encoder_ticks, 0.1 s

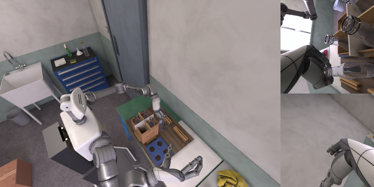R joints -28 60 91 139 -119 63 -72, 341 -521 578, 98 21 1, 20 -94 27, 104, tips 9 -10 133, 25 112 135, 7 113 135, -11 113 131. L joints 70 19 -47 100 90 -68 -69, 571 -192 260, 37 -46 -81, 77 63 0, 24, tips 15 -30 134, 25 -72 135, 6 -70 135, -12 -65 132. Torso joints 742. Base. Camera 126 -576 1135, 38 57 -73, 78 -62 -8
1725,2730,3082,3625,691,2766,1227,104,9,-10,133,25,112,135,7,113,135,-11,113,131,2845,2267,1513,3181,3068,1273,1266,24,15,-30,134,25,-72,135,6,-70,135,-12,-65,132,742,0,0,2048

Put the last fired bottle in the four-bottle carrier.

1725,2729,3083,3625,692,2766,1227,104,9,-10,133,25,112,135,7,113,135,-11,113,131,2862,2269,1524,3180,3079,1264,1275,9,17,-53,127,24,-56,131,6,-62,132,-12,-65,132,742,0,0,2048
